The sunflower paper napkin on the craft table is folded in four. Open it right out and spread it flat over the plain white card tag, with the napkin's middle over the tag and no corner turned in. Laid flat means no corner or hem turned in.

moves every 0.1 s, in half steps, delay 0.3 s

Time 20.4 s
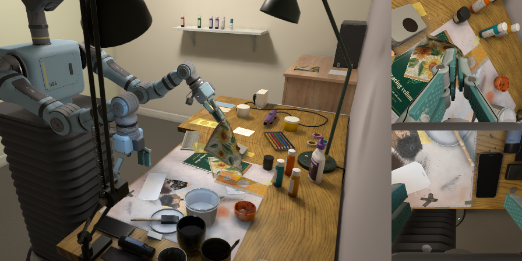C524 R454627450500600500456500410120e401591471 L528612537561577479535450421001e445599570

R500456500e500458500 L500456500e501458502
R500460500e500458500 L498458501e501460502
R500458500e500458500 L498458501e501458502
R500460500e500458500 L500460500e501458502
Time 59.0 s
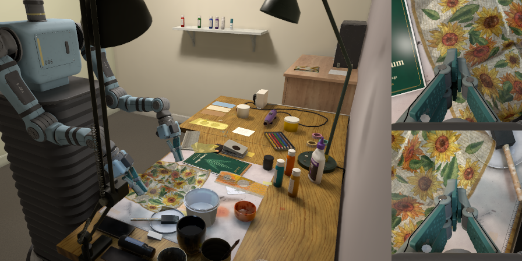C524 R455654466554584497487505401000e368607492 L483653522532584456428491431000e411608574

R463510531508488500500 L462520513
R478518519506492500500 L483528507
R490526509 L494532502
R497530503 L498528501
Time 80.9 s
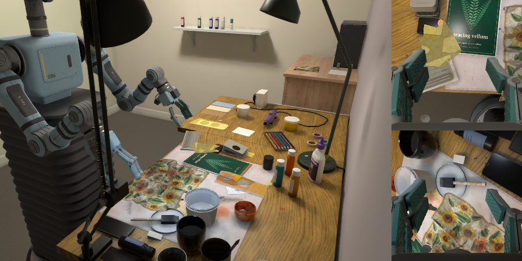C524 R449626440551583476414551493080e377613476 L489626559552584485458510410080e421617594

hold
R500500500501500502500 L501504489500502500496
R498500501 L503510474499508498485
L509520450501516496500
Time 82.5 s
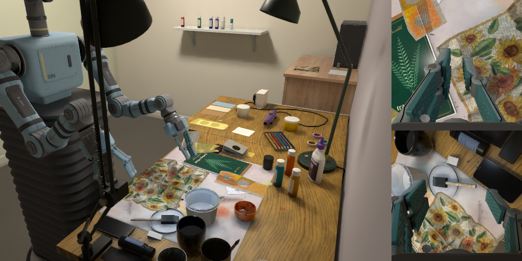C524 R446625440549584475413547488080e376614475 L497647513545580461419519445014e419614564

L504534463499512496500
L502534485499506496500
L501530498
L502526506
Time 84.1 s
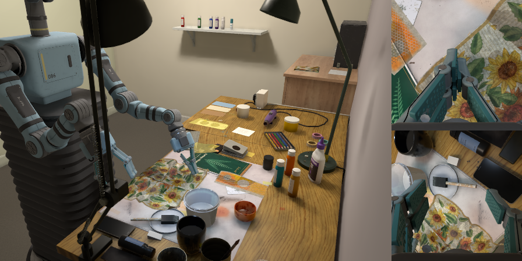C524 R447625440549584476413547488080e376614475 L501656505539579452410522462000e427607561

hold
hold
hold
R507504502496492499497
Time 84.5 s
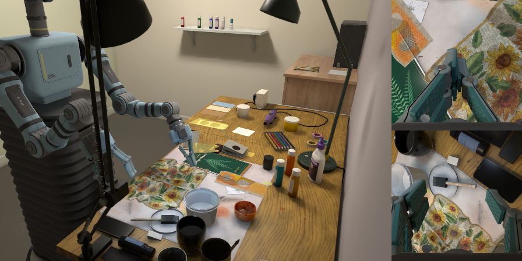C524 R446625440549584475413547488080e375614475 L500651508539579452410522462000e424610564

R514510504492484500494
R519516509486478502500
R524518510482474503496
R525518509482472503500
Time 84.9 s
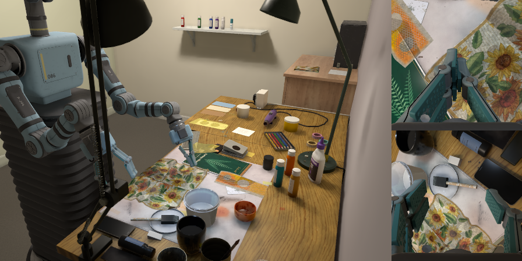C524 R447626440550583476413547483076e375614475 L500651508539579452410522462000e425610564

R526518511482472503496
R526518511482470501500
R526518511482470501497
R525518509482472501500
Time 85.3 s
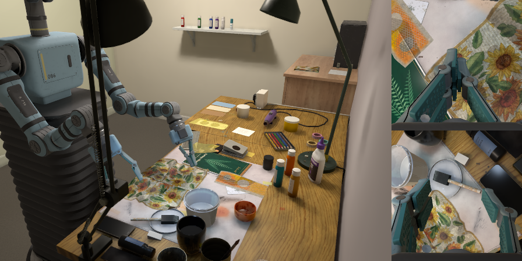C524 R453630442552582476417541461067e376614479 L500651508539579452410522462000e425610564

R525518509482472501496
R526518511482470501500
R526518511482470503496
R526518511482470503500
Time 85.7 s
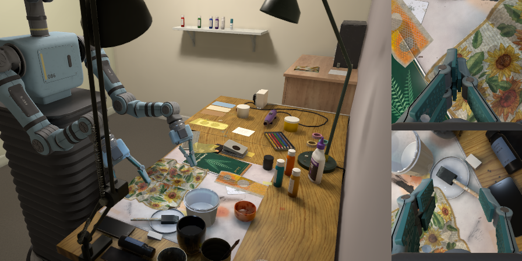C524 R458634444556579476428533439060e377614482 L500651508539579452410522462000e425610564

R526518511482470501496
R526518511482470501500
R525518509482470501496
R526518511482470501500
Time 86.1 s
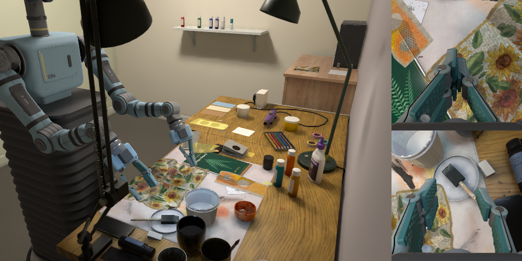C524 R464639447559578478443522421051e378614483 L500651508539579452410522462000e425610564

R526518511482472501496
R526518511480472502500
R526518511482470503497
R525518509482470503500
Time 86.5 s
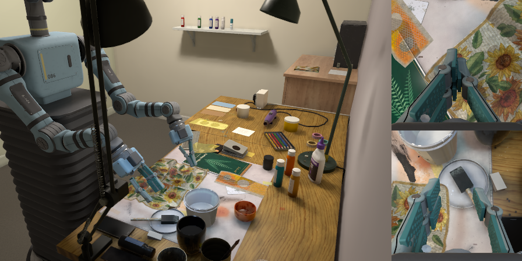C524 R470643449563576481461509408043e380613483 L500651508539579452410522462000e425610564

R525518509482472501500
R521516509485476500500
R514510506490482501500
R507504502494490502500
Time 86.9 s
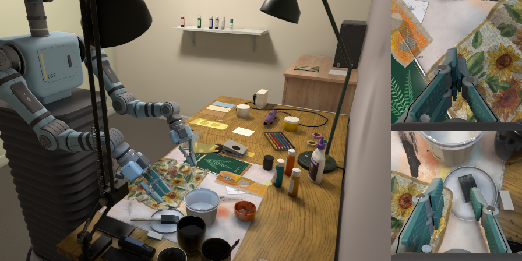C524 R476647451565575484482495402037e383610483 L500651508539579452410522462000e425610564

R502500501498496501497
hold
hold
hold
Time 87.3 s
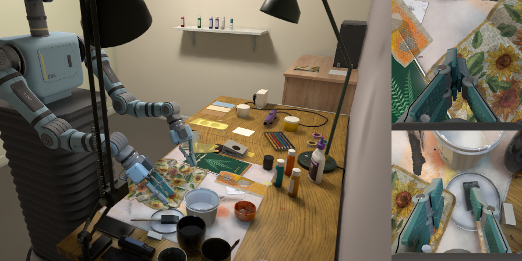C524 R479649452566574487493489401037e385609482 L500651508539579452410522462000e425610564

hold
R504506501500500500497
R510514499500500500491
R516522500
R516526500
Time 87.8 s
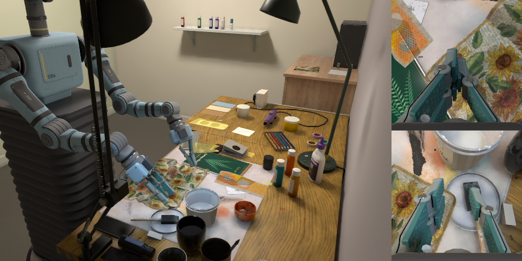C524 R479649452566574487493489401034e385609482 L500651508539579452410522462000e425610564

R510526499
R502522499
R500516500
R498512501500500500486
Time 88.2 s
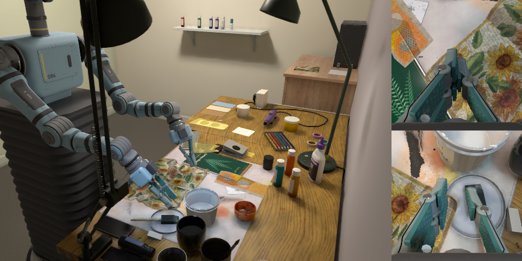C524 R482654452566574487493489401025e388606481 L500651508539579452410522462000e425610564

R500508500
R500504500498500501475
R502502499
R502502499500500500500
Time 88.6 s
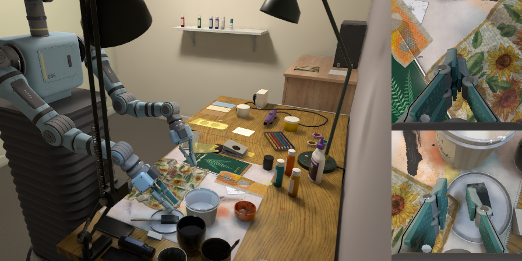C524 R482658452566574487493489401025e389605480 L500651508539579452410522462000e425610564

hold
hold
hold
hold
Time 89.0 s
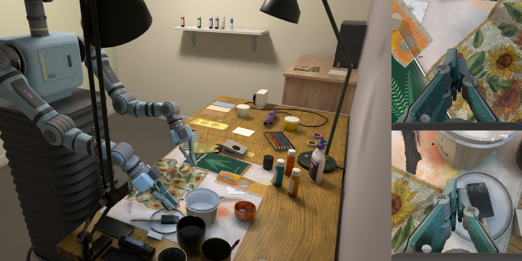C524 R483658452566574486493488401000e389604480 L500651508539579452410522462000e425610564

R499496498
R501490496
R500484492
R501480487
R500484479499500498500
